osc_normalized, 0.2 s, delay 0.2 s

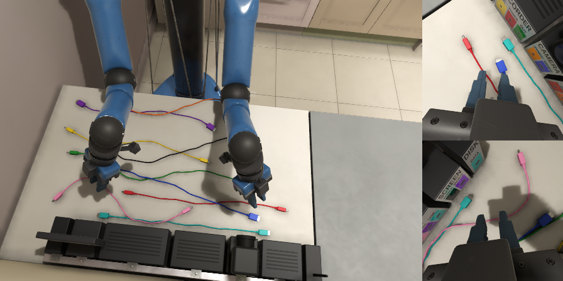R 663 -131 84, 34 -30 -89, -67 -75 -1, 23. L 657 326 84, 32 30 -90, 70 -71 1, 23. Base. Camera 848 189 888, -41 -1 -91, -11 99 3

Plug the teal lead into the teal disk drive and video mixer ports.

[0.076, 0.020, -0.001, 0.050, -0.002, -0.186, 0.51, 0.073, 0.032, 0.002, -0.103, 0.036, 0.186, 0.52, 0.000, 0.000, 0.000]
